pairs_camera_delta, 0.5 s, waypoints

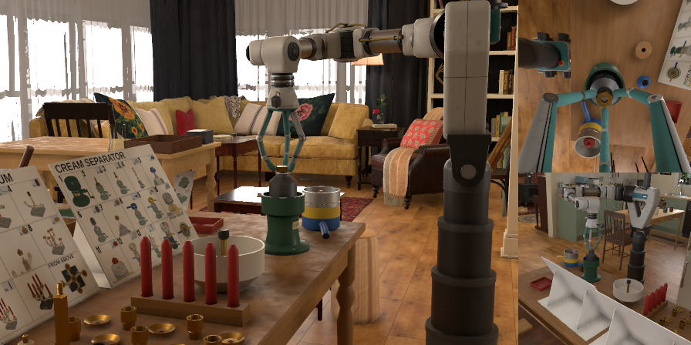R 61 -16 1699, 1 99 15, -73 -10 68, 37, tips 0 -25 199, 22 12 199, -22 13 199. Base. Camera 457, -1 -99 -15

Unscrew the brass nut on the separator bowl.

position x=+0 y=+0 z=-1 rotation rx=+0.7 ry=+73.0 rz=+11.1 grip=+4 thumb thumb_x=+0 thumb_y=-2 thumb_z=+0 index index_x=+1 index_y=+1 index_z=+0 middle middle_x=-1 middle_y=+0 middle_z=+0 | base forward=+0 left=+0 turn_left=+0.0
